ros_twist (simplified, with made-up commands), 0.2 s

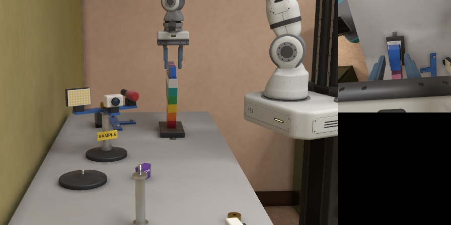R 358 -263 271, 0 0 -100, 92 -39 0, 38. Base. Camera 1187 1431 533, -42 -88 -22, -90 43 0

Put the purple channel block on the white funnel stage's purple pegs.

twist: {linear: {x: 0.054, y: 0.110, z: 0.056}, angular: {x: 0.01, y: -0.01, z: -0.04}}
gripper: {position: 0.044}
cmd_vel: {linear: {x: 0.000, y: 0.000}, angular: {z: 0.00}}
